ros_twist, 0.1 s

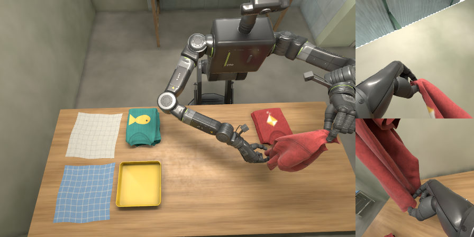R 558 72 193, -8 92 -38, 100 8 0, 15, tips 15 26 124, 15 68 125, 6 43 74, -10 40 66, -22 39 59. L 604 93 551, 78 -37 -50, -45 22 -87, 0, tips 16 -39 123, 16 -56 125, 7 -45 63, -10 -43 56, -22 -42 51. Base. Camera 770 -342 1074, -42 1 -91, 4 100 -1

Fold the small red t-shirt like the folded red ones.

right_twist: {linear: {x: 0.000, y: 0.000, z: 0.000}, angular: {x: 0.00, y: 0.00, z: 0.00}}
right_gripper: {position: 0.000}
right_thumb: {thumb_x: 0.010, thumb_y: 0.061, thumb_z: -0.016}
right_index: {index_x: 0.021, index_y: -0.053, index_z: -0.018}
right_middle: {middle_x: 0.000, middle_y: 0.000, middle_z: -0.013}
right_ring: {ring_x: 0.000, ring_y: 0.000, ring_z: -0.015}
right_little: {little_x: 0.008, little_y: 0.000, little_z: -0.029}
left_twist: {linear: {x: 0.000, y: 0.000, z: 0.000}, angular: {x: 0.00, y: 0.00, z: 0.00}}
left_gripper: {position: 0.000}
left_thumb: {thumb_x: 0.000, thumb_y: 0.000, thumb_z: 0.000}
left_index: {index_x: 0.000, index_y: 0.000, index_z: 0.000}
left_middle: {middle_x: 0.000, middle_y: 0.000, middle_z: 0.000}
left_ring: {ring_x: 0.000, ring_y: 0.000, ring_z: 0.000}
left_little: {little_x: 0.000, little_y: 0.000, little_z: 0.000}
cmd_vel: {linear: {x: 0.000, y: 0.000}, angular: {z: 0.00}}
